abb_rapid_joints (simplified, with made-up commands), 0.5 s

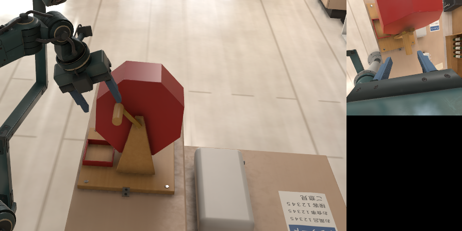R joints -45 -26 111 12 67 -60, 214 174 267, 38 27 -88, 92 0 40, 66. Camera 313 -923 924, 5 85 -53, 100 0 9
MoveAbsJ [-45.4,-25.9,110.8,12.0,66.9,-60.0], v10, fine, tool0;
g_MoveTo 66.3;

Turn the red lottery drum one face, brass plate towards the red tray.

MoveAbsJ [-39.6,-26.8,107.2,1.5,73.7,-54.8], v100, fine, tool0;
